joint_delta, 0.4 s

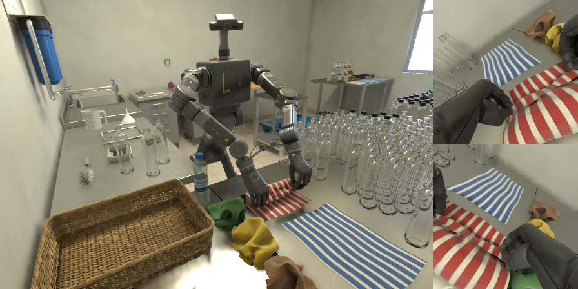R joints 83 40 -120 69 74 -29 55, 583 -282 50, -12 16 -98, 99 -10 -13, 0, tips 16 48 120, 21 57 125, 4 56 124, -13 56 121, -28 58 109. L joints 68 -6 -95 41 49 -42 61, 604 -96 52, -4 -14 -99, -99 14 2, 0, tips 14 -43 122, 22 -53 126, 4 -54 125, -13 -51 122, -28 -54 109. Torso joints 369. Base. Camera 1122 -833 604, -77 51 -38, 57 82 -4

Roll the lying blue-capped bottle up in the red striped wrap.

R496490507477525499472522t499479504i500510500m500510501r500511500l500511500 L499492504479508506484518t501514502i499489499m500489501r500487500l500487500 B500500500
